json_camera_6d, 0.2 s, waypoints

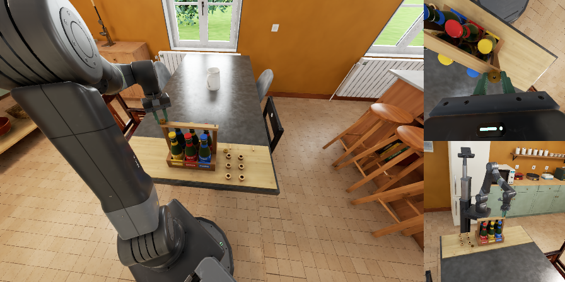R -239 -101 680, 0 67 74, -88 35 -31, 29. Base. Head -49 48. Camera 745, 0 -67 -74
{"arm": {"position": [-0.239, -0.101, 0.680], "rotation": [0.469, 0.657, -0.590, -0.883, 0.348, -0.314], "gripper": 0.029}, "base": [0.000, 0.000, 0.000], "head": [-0.853, 0.838]}

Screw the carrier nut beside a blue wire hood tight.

{"arm": {"position": [-0.239, -0.101, 0.679], "rotation": [0.477, 0.654, -0.588, -0.879, 0.354, -0.319], "gripper": 0.040}, "base": [0.000, 0.000, 0.000], "head": [-0.850, 0.837]}
